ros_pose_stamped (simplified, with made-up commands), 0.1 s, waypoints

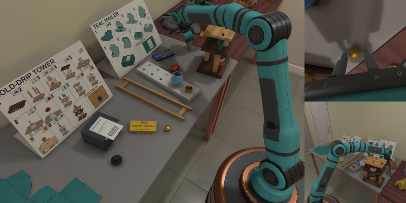R 776 -393 23, -22 -26 -94, 77 -64 0, 42. Camera 210 736 821, 42 -55 -72, -80 -60 0
pose: {position: {x: 0.7757, y: -0.3930, z: 0.0232}, orientation: {x: 0.893, y: 0.416, z: -0.154, w: 0.073}}
gripper: {position: 0.0420}

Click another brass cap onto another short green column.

pose: {position: {x: 0.7753, y: -0.3922, z: 0.0196}, orientation: {x: 0.891, y: 0.420, z: -0.159, w: 0.071}}
